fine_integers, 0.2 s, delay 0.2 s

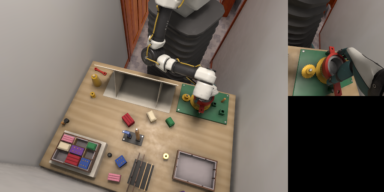R 337 -219 98, 1 0 -100, 5 100 0, 96, tips 15 -6 125, 21 109 123, 4 109 123, -13 106 122, -28 100 104. Base. Camera 418 -744 953, -32 30 -90, 69 72 -1
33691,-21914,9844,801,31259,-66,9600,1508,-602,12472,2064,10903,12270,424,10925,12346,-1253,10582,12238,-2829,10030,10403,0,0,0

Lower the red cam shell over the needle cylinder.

33717,-21915,8954,935,31256,-58,8542,1288,3702,12478,1821,8575,12789,526,9804,12433,-962,9381,12452,-2829,10033,10401,9,18,0
